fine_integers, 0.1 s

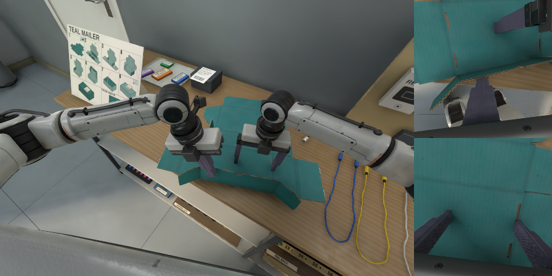R 477 -96 15, 0 0 -100, -6 -100 0, 115. L 386 43 79, -1 -31 -95, -3 -95 31, 0. Base. Head 10 52. Camera 141 13 554, 61 11 -79, 17 -98 0
47711,-9560,1481,31390,-869,32,11529,38581,4283,7880,28284,-496,-35,0,0,0,0,1742,9083

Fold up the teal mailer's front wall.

47528,-9529,-215,31377,-673,-67,11559,35231,5967,6698,28812,-627,-76,0,1,-1,0,1718,9059
